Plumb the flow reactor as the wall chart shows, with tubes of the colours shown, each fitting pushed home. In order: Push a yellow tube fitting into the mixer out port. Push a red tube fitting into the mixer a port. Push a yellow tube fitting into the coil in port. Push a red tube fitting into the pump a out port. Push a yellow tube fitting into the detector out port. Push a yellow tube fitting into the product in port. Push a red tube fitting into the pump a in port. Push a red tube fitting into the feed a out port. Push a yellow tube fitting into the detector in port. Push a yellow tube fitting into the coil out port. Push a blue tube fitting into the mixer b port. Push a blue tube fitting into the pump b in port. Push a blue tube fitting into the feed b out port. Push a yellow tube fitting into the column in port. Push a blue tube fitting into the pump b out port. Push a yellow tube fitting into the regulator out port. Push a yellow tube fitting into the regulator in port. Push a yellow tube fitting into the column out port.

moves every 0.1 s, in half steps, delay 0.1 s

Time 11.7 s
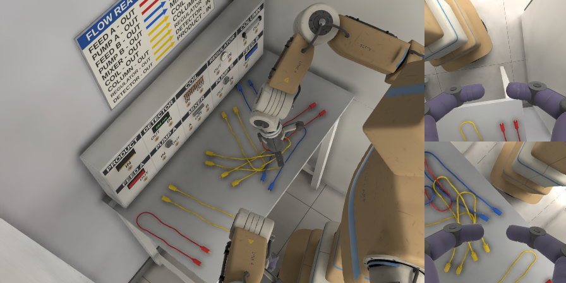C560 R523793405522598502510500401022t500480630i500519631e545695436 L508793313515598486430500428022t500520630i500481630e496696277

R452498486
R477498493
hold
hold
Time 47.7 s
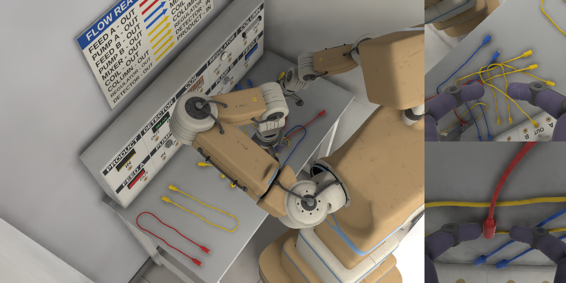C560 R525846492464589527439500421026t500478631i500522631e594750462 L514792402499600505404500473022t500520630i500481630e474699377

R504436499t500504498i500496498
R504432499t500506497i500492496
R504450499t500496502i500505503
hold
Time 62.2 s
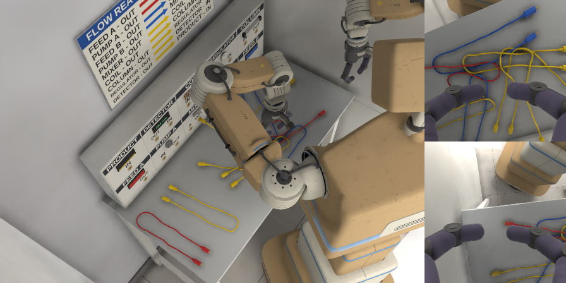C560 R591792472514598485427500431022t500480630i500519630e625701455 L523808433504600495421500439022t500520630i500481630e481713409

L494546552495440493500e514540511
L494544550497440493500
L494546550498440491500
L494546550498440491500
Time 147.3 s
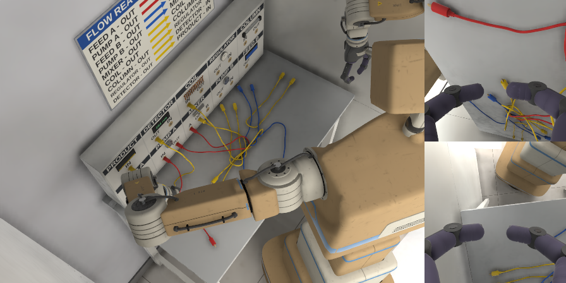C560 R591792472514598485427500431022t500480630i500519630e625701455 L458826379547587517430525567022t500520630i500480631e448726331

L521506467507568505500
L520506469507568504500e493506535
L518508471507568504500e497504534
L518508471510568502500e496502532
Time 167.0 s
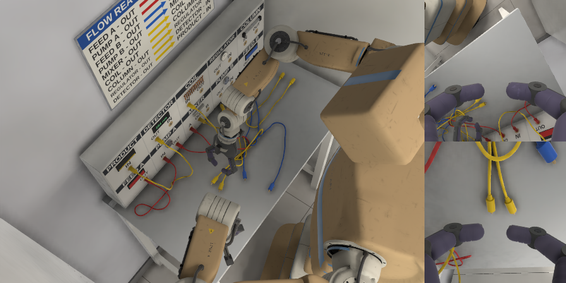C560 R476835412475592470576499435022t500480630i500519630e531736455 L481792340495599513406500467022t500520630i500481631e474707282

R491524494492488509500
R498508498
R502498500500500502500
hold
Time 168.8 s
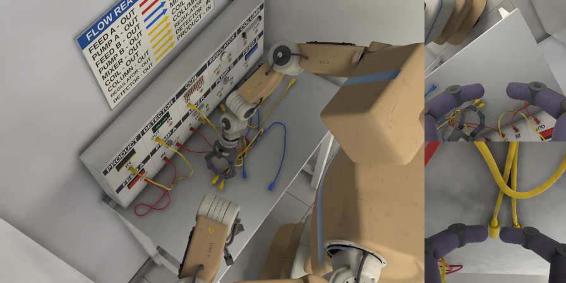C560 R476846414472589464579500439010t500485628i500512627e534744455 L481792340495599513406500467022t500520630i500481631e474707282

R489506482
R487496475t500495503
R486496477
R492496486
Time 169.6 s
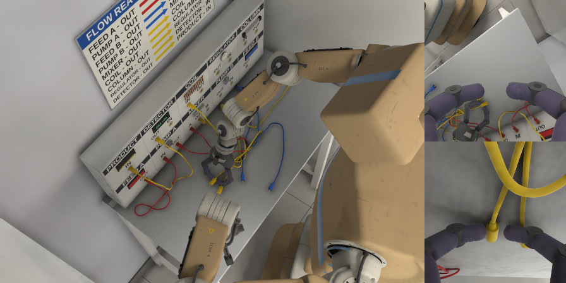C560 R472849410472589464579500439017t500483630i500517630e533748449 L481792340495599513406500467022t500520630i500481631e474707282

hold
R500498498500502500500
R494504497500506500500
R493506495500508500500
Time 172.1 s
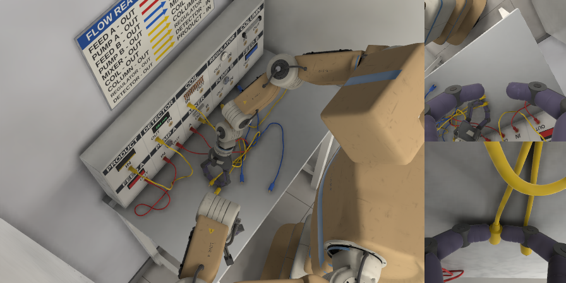C560 R471850409471589465577500436007t500488629i500512630e532750447 L481792340495599513406500467022t500520630i500481631e474707282

R502466502500504500500
R502456502498512500500
R499442504496528497500
R498432508495544495500
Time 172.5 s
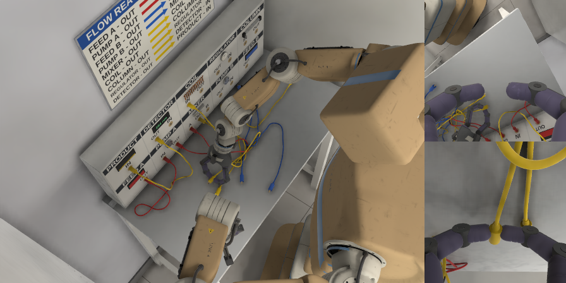C560 R470844409470589466574499433007t500488630i500512630e532746451 L481792340495599513406500467022t500520630i500481631e474707282

R496426509493554495500
R495426513491558494500e505464527
R493428517489556494500
R489428522489558496500
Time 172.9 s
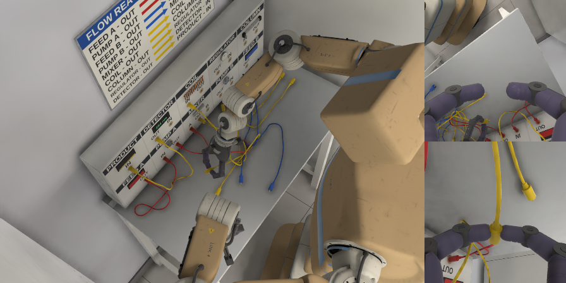C560 R469828412461589475542493409007t500488630i500512630e534737460 L481792340495599513406500467022t500520630i500481631e474707282

R486432528490558498500
R483434533490558498500
R478442539490558498500
R470450541490558500500
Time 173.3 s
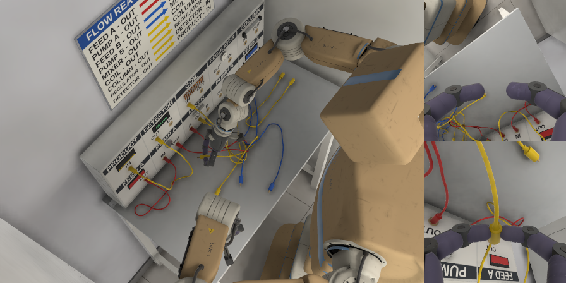C560 R465815419454588486502485401007t500488630i500512630e535732463 L481792340495599513406500467022t500520630i500481631e474707282

R461462543490558500500
R457472544491558502500
R455486544491556504500
R453494542493552505500
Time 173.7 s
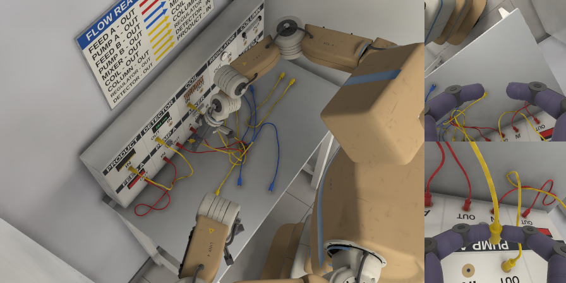C560 R456808428451587499463478410007t500488630i500512630e533731459 L481792340495599513406500467022t500520630i500481631e474707282

R461498535495538503500e479504461
R468500526498522502500e484496468
R485498515
R497498506500502502500
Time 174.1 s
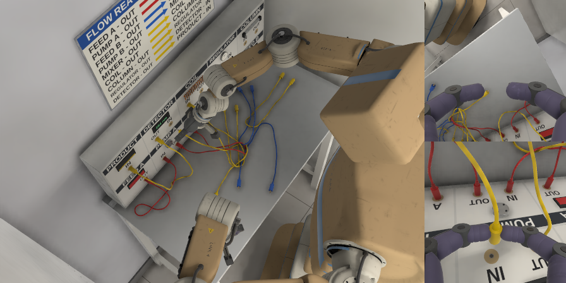C560 R448809435450586508443474422007t500488630i500512630e530731453 L481792340495599513406500467022t500520630i500481631e474707282

hold
hold
R494492509500498500500
R486488518500496498500
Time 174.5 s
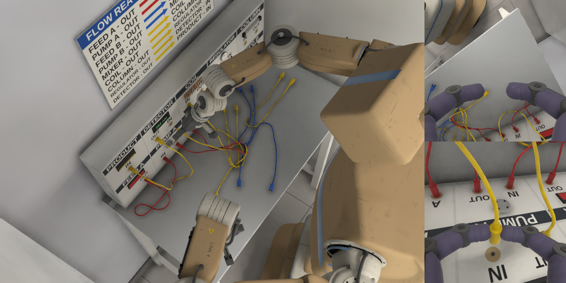C560 R448809435450586508443474422007t500488630i500512630e530731453 L481792340495599513406500467022t500520630i500481631e474707282

R484488519
R489492514
R489494512
R490496510
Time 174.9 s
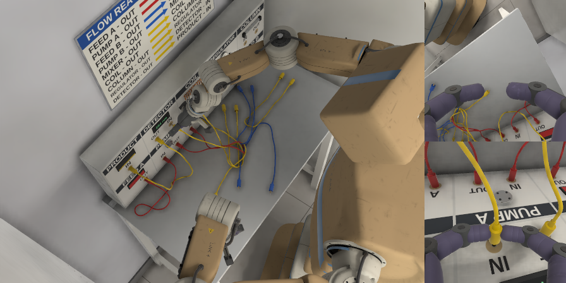C560 R444807439450587507444474421007t500488630i500512630e528730451 L481792340495599513406500467022t500520630i500481631e474707282

R495496507
hold
hold
R495494507
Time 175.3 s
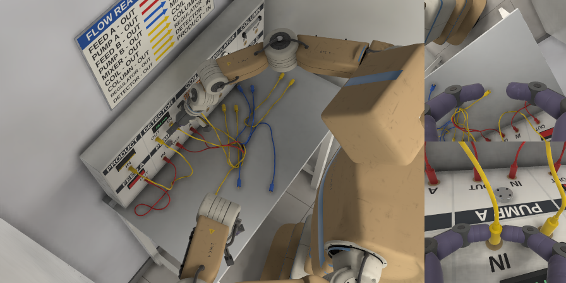C560 R443807440451587507444474421007t500488630i500512630e528730450 L481792340495599513406500467022t500520630i500481631e474707282

R492492509
R492492511
R489492512
R489492512
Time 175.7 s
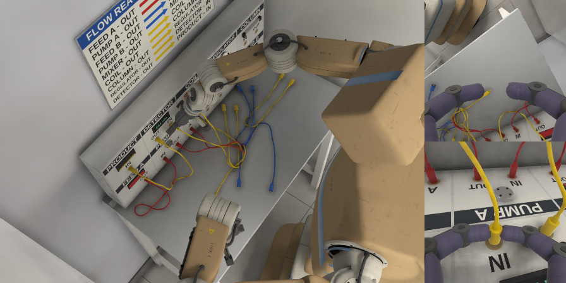C560 R443807440451587507444475421007t500488630i500512630e528731449 L481792340495599513406500467022t500520630i500481631e474707282

R487492514
R489490512
R489490514
R487490514
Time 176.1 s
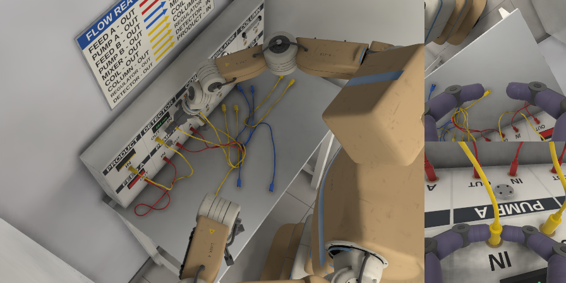C560 R442807441451587507444475421007t500488630i500512630e527731447 L481792340495599513406500467022t500520630i500481631e474707282

hold
R492492511
R494492509
hold
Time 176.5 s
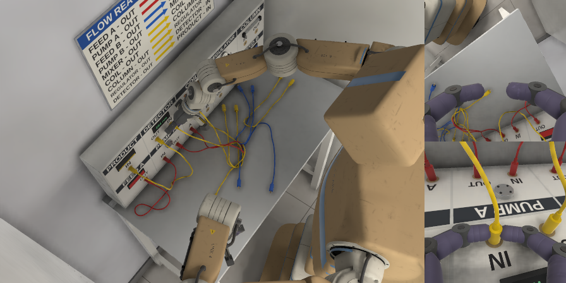C560 R442807441451587507444475421007t500488630i500512630e527731447 L481792340495599513406500467022t500520630i500481631e474708282

hold
hold
R499492504t500511493i500482490
R504492501t500500499i500499500
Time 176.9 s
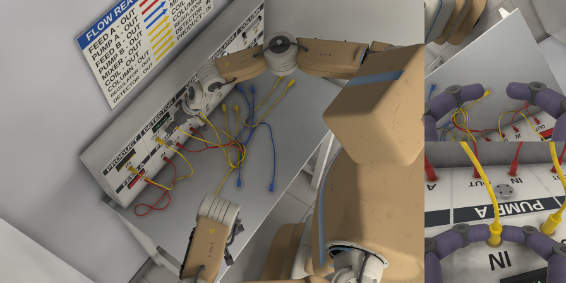C560 R442807441451587507444475421007t500488630i500512630e527731447 L481792340495599513406500467022t500520630i500481631e474707282

R510484500t500498500i500502500
R516476499t500496500i500504500
R532466494t500493501i500507500
R547460487500502498500t500494500i500506500
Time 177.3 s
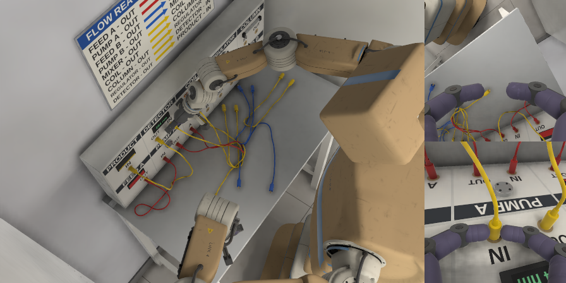C560 R443805441450586507444474421013t500485630i500514630e529728453 L481792340496599513406500467022t500520630i500481631e474707282

R572462473502508498500t500497500
R591474463507512497500i500501500
R603490465509514496500e510496520
R607502476509514496500e506488511
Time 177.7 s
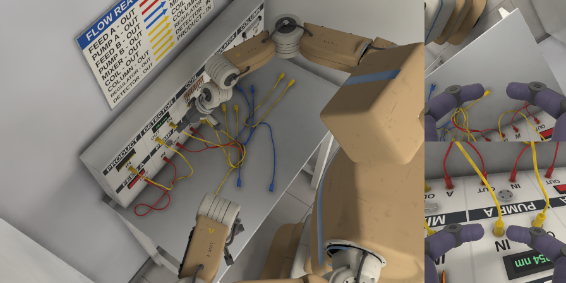C560 R458798435451586512440477424022t500480630i500519630e533726460 L481792340495599513406500467022t500520630i500481631e474707282

R603518506509516496500e508480514
R597532533509516494500e509472518
R582542559507516493500e517482526
R570548571507516493500e522504531
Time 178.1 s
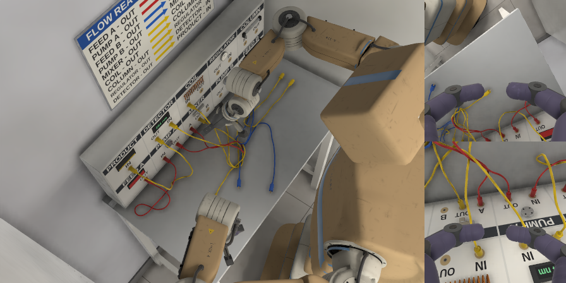C560 R475802437454586522432482428022t500480630i500519630e535723463 L481792340495599513406500467022t500520630i500481631e474707282

R556558576507516493500e524524531
R549562575509516494500
R538566575509516496500
R532570574509514496500
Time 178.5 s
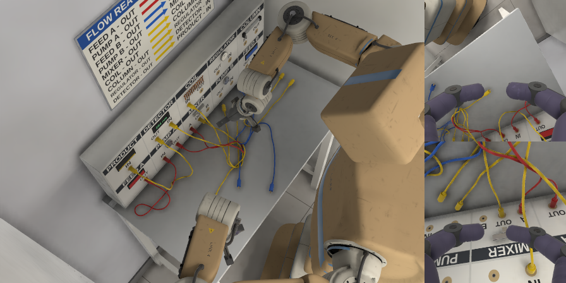C560 R488815454462586532423490437022t500480630i500519630e541728470 L481792340495599513406500467022t500520630i500481631e474707282

R523572578509514496500
R511570580507514495500
R493564576507514495500
R481560576507514495500
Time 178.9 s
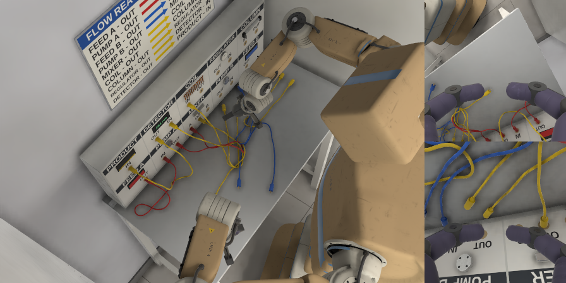C560 R491829468467586540418495443022t500480630i500519630e544735472 L481792340495599513406500467022t500520630i500481631e474707282

R472544560507510497500
R472526541504506499500
R482510521
hold
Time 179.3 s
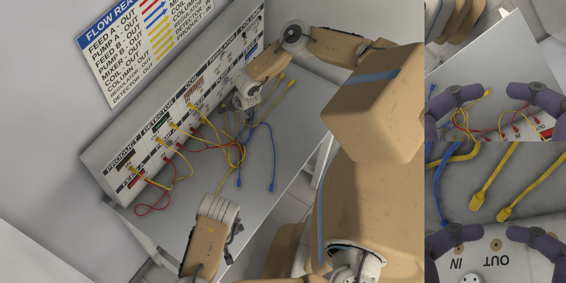C560 R487839482473585546413500450022t500480630i500519630e542742468 L481792341495599513406500466022t500520630i500481631e474707282

R500496498
hold
hold
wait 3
R503496496
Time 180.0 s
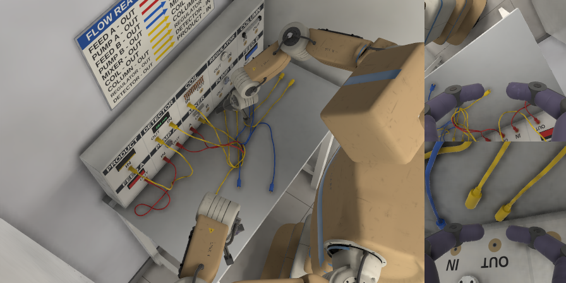C560 R485839482473585546413500450022t500480630i500519630e542742467 L481792340495599513406500467022t500520630i500481631e474707282

hold
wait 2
R492508509
R480518519
R473528523
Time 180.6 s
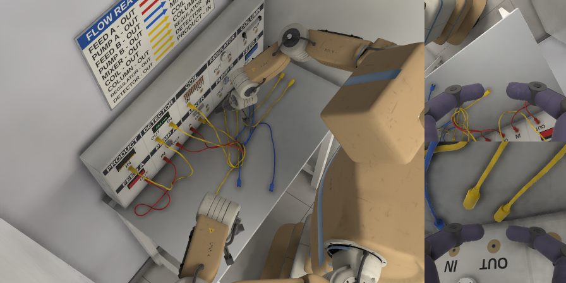C560 R483842484474585546413500450022t500480630i500519630e541744465 L481792340495599513406500467022t500520630i500481631e474707282

R476530520
R485526513
R495522503
R508512489
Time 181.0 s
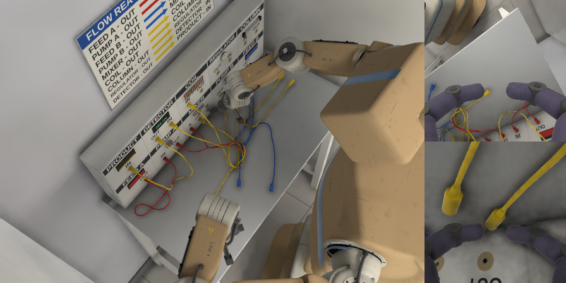C560 R479848487474585546413500450022t500480630i500519630e539750459 L481792340495599513406500467022t500520630i500481631e474707282

R514502478
R513496484
R506496491
R503496496
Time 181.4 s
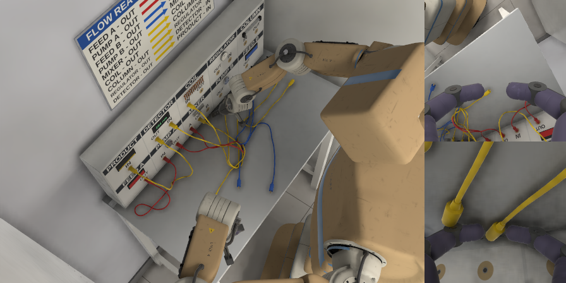C560 R481849485473585546413500450022t500480630i500519630e539750460 L481792340495599513406500467022t500520630i500481631e474707282

hold
hold
hold
R498500502
R493504503
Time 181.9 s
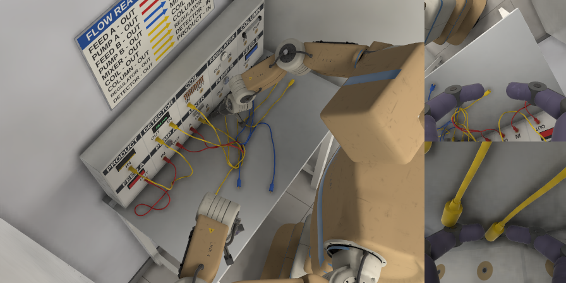C560 R481849484473585546413500450022t500480630i500519630e539750460 L481792340495599513406500467022t500520630i500481631e474707282

hold
hold
hold
Ri500501501
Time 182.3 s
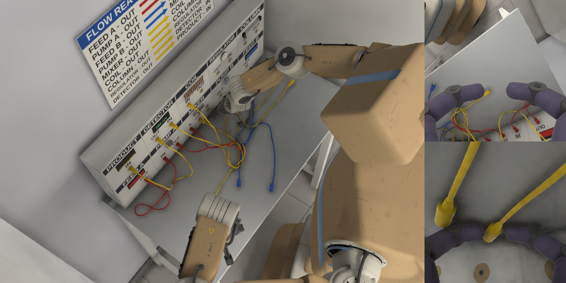C560 R480849485473585546413500450021t500481629i500518630e539751458 L481792340495599513406500467022t500520630i500481631e474707282

Rt500505501i500496501
R506498501
Ri500495500
Rt500503500i500495500
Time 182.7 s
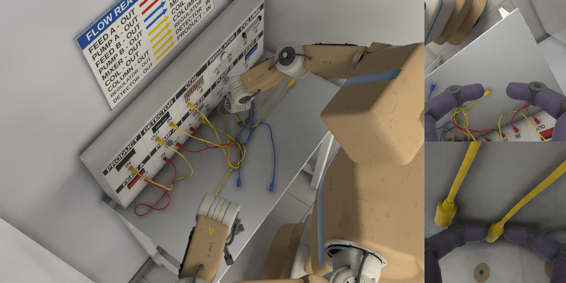C560 R480849485473585546413500450014t500485630i500516631e539751458 L481792340495599513406500467022t500520630i500481631e474707282

Rt500499499i500497499
Rt500507495i500486492
Rt500515489i500476482
R504498499i500478484
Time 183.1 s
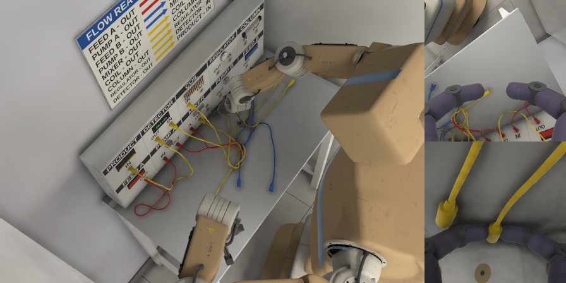C560 R480850485473585546413500450008t500486629i500511628e539751458 L481792340495599513406500467022t500520630i500481631e474707282

Ri500480486
R505494497t500512492i500483490
R509488496t500511493i500484491
R512478492t500512492i500483490
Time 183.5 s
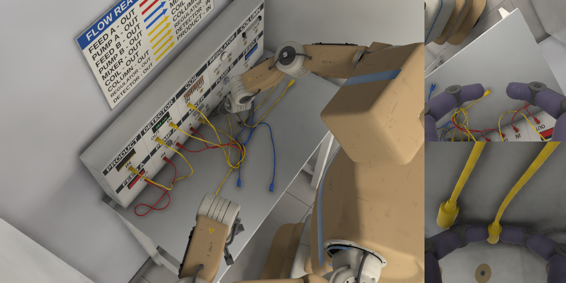C560 R481849485473585546413500450008t500486629i500511629e539750459 L481792340495599513406500467022t500520630i500481631e474707282

R516466489500498500500t500508495i500488494
R522450484500494500500i500490495
R524428480500486500500i500489494e517440550
R521410478500478500500t500511493i500485491e519428551
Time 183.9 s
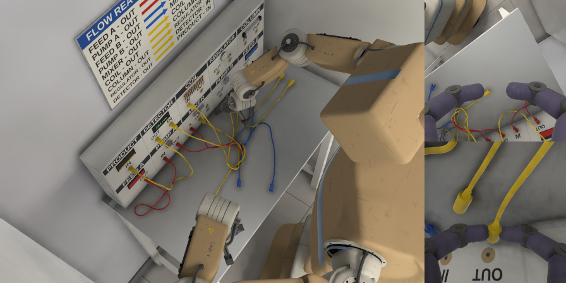C560 R483842482472585545415500447008t500486629i500511629e541746465 L481792340495599513406500467022t500520630i500481631e474707282

R510398471500474500500t500513492i500482489e516426542
R497398463500472500500t500515490i500480486e513434529
R485404454500472498500t500516488i500477484e500438512
R473408452500472498500t500518486i500474481
